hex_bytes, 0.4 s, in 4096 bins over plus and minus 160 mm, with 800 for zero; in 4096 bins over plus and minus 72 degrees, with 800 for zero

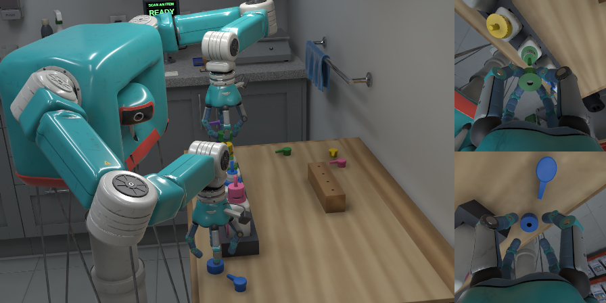R -57 667 1065, 1 100 -1, -99 1 -11, 54, tips 0 -34 123, 33 0 123, 0 34 123, -34 0 123. L -29 498 1324, 0 100 0, 99 0 13, 29, tips 0 21 122, 22 0 122, 0 -22 122, -21 0 122. Base. Camera 730, -2 38 92, 100 5 0

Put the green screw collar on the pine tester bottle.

80080080080080080093180080080080080080080080080080080080085984E9877E280B7F1E23800800800800800800800800800800800800800800800
